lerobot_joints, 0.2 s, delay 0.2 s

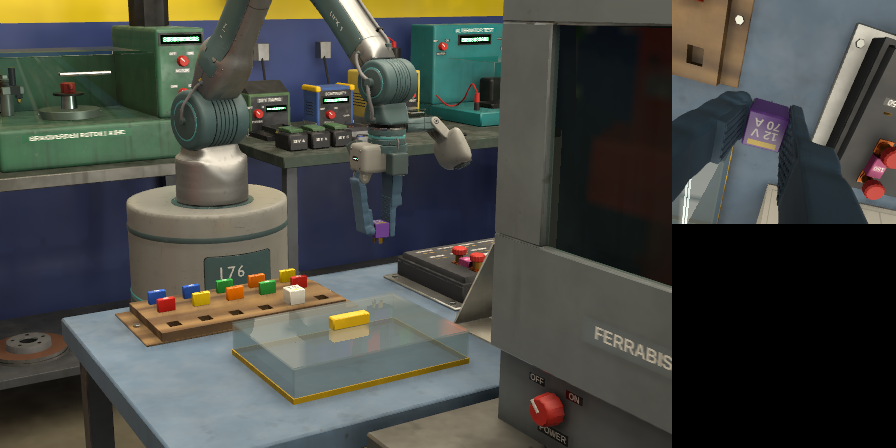R joints -13 27 108 -1 45 15, 529 116 122, 0 -1 -100, 2 100 -1, 27. Torso joints 222. Base. Camera 1811 -702 499, -85 48 -24, 49 87 0
{"j1.pos": -13.4, "j2.pos": 26.7, "j3.pos": 108.4, "j4.pos": -0.9, "j5.pos": 45.0, "j6.pos": 14.9, "grip.pos": 30, "t1.pos": 222.3, "forward.pos": 0.0, "left.pos": 0.0, "turn_left.pos": 0.0}

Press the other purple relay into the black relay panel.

{"j1.pos": -24.9, "j2.pos": 32.3, "j3.pos": 98.7, "j4.pos": -0.2, "j5.pos": 49.0, "j6.pos": 25.8, "grip.pos": 0, "t1.pos": 222.3, "forward.pos": -0.1, "left.pos": 0.0, "turn_left.pos": 0.0}
